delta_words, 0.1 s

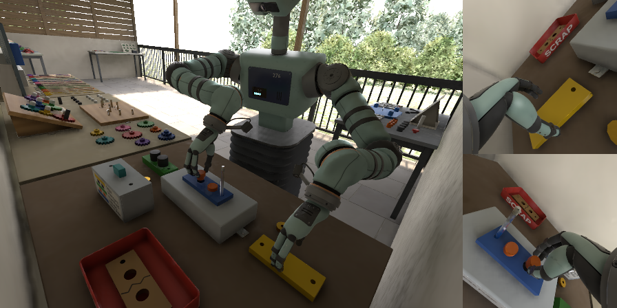R -60 306 507, 0 100 0, -71 0 -71, 20, tips 12 23 105, 20 55 105, 5 56 105. L 141 362 306, -1 100 0, 71 1 71, 68, tips 13 1 104, 20 -79 105, 6 -79 105. Base. Camera 1185, 3 44 90, 100 -7 0

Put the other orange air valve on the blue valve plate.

R right 0 close 15t501516496i499494499m499490496 L away 1t500500500i500500500m500500500 B500500500
